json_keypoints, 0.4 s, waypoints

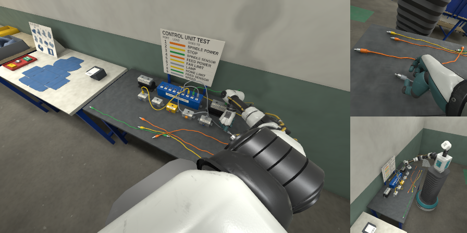R 173 -550 34, -33 -12 -94, -21 98 -5, 14, tips 17 27 107, 17 67 108, 7 44 74, -10 40 66, -21 39 60. Base. Head -33 55. Camera 52 -46 730, 48 -31 -82, -54 -84 0
{"arm": {"points": [212.3, -536.0, 146.8, 176.5, -566.3, 35.1, 169.5, -533.6, 33.5], "thumb": [17.2, 26.7, 106.5], "index": [17.4, 66.7, 107.5], "middle": [6.5, 43.8, 74.1], "ring": [-10.4, 39.8, 66.2], "little": [-21.1, 39.4, 59.6]}, "base": [0.0, 0.0, 0.000], "head": [-0.576, 0.959]}

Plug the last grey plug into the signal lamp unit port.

{"arm": {"points": [209.9, -536.1, 140.5, 174.3, -567.3, 28.9, 167.1, -534.4, 27.1], "thumb": [17.8, 27.1, 105.9], "index": [17.4, 65.7, 107.0], "middle": [6.5, 43.8, 74.2], "ring": [-10.5, 39.9, 66.2], "little": [-21.5, 39.2, 58.8]}, "base": [0.2, 0.1, 0.000]}
